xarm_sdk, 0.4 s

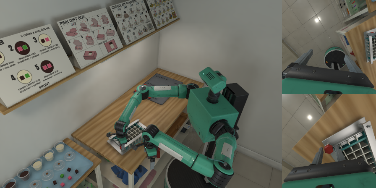R 694 -52 74, 0 0 -100, 16 -99 0, 40. L 587 275 319, 0 0 -100, 0 -100 0, 110. Base. Camera 841 994 1329, -21 -78 -59, -97 25 2
right.set_servo_cartesian([694.0, -52.0, 74.3, -179.9, 0.1, 9.1])
right.set_gripper_position(311)
left.set_servo_cartesian([587.2, 275.4, 319.3, 179.9, 0.1, 0.0])
left.set_gripper_position(850)
base.move(0.0, 0.0, 0.0)

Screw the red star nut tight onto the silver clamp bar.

right.set_servo_cartesian([693.6, -51.6, 74.1, -180.0, 0.1, 9.1])
right.set_gripper_position(2)
left.set_servo_cartesian([587.4, 275.3, 319.3, 179.9, 0.2, 0.0])
